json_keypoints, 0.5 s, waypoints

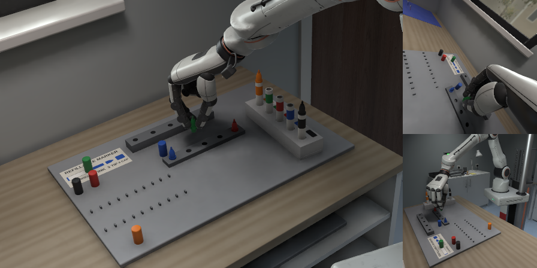R 655 285 106, 5 6 -100, 65 76 8, 4, tips 21 52 177, 34 79 178, 9 76 179, -14 58 90, -30 56 81. Base. Camera -476 557 858, 80 -20 -56, -30 -95 -9
{"arm": {"points": [648.0, 278.6, 226.0, 646.8, 276.2, 105.4, 662.4, 294.3, 107.3], "thumb": [21.5, 52.2, 177.1], "index": [33.9, 78.6, 178.5], "middle": [8.7, 76.3, 178.6], "ring": [-13.9, 57.8, 90.3], "little": [-30.0, 56.4, 81.5]}, "base": [0.0, 0.0, 0.000]}

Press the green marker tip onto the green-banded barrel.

{"arm": {"points": [668.3, 168.2, 272.1, 668.1, 166.9, 151.7, 676.7, 184.9, 153.1], "thumb": [21.4, 55.1, 176.2], "index": [33.9, 76.5, 177.5], "middle": [8.6, 73.9, 177.5], "ring": [-14.0, 58.0, 90.1], "little": [-29.6, 56.4, 81.3]}, "base": [-0.1, -0.1, 0.000]}
